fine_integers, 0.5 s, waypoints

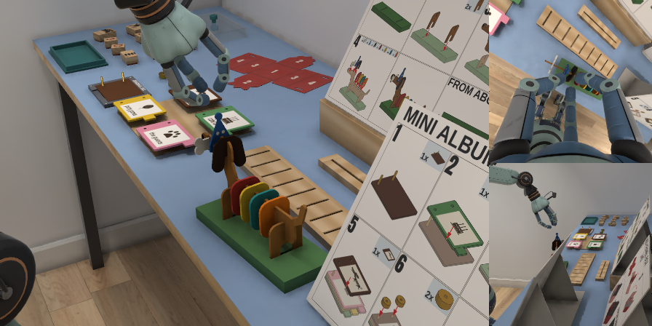R 372 107 1030, 46 3 -89, 0 -100 -4, 18, tips 0 -17 147, 14 9 146, -14 9 147. Base. Camera -113 -779 1429, 46 75 -46, 84 -55 -5
37235,10692,103009,-30175,130,-7351,1799,0,-1733,14659,1440,857,14642,-1449,870,14664,0,0,0

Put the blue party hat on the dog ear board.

32558,10758,104173,-30181,126,-7336,1795,0,-1794,14606,1475,867,14656,-1487,878,14678,-1,-5,0
